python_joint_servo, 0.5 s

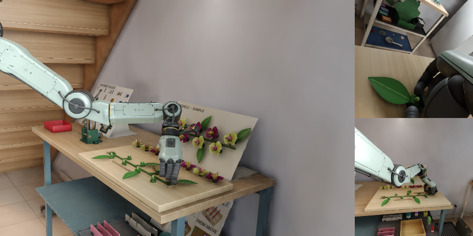R joints 9 47 45 -37 -96 94, 724 -225 26, 0 0 -100, -27 -96 0, 12, tips 22 34 129, 23 78 129, 8 53 84, -13 48 76. Torso joints 631. Camera 424 -1309 481, 26 95 -19, 96 -26 5
arm.servo_j([0.153, 0.828, 0.784, -0.646, -1.680, 1.644])
arm.gripper.move(0.012)
arm.move_thumb(0.022, 0.034, 0.129)
arm.move_index(0.023, 0.078, 0.129)
arm.move_middle(0.008, 0.053, 0.084)
arm.move_ring(-0.013, 0.048, 0.076)
torso.move(0.631)

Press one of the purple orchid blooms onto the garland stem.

arm.servo_j([0.150, 0.812, 0.905, -0.655, -1.748, 1.558])
arm.move_thumb(0.022, 0.035, 0.128)
arm.move_index(0.023, 0.078, 0.130)
arm.move_middle(0.008, 0.053, 0.090)
arm.move_ring(-0.013, 0.048, 0.080)
